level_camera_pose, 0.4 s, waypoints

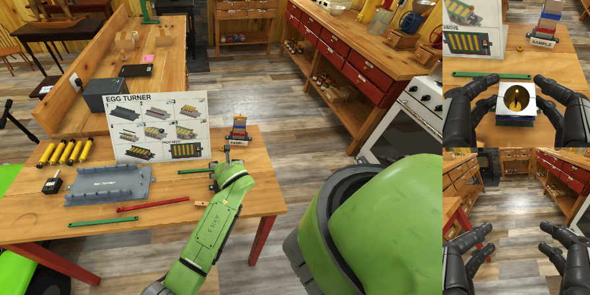R 543 604 482, -5 42 91, 100 0 6, 69, tips 18 -43 146, 18 43 146, -18 43 146, -18 -42 146. L 14 616 474, -9 68 73, 99 0 13, 49, tips 18 33 146, 18 -33 147, -18 -34 147, -18 34 147. Base. Camera 733, 0 73 68, 100 0 0
R636651370495542591600500506069t500500500i500500500m500500500r500500500 L504654369491568573599500513049t500500500i500500500m500500500r500500500 B500500500

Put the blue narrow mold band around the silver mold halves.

L504654369491568573599500513068t500509500i500491500m500510497r500488497
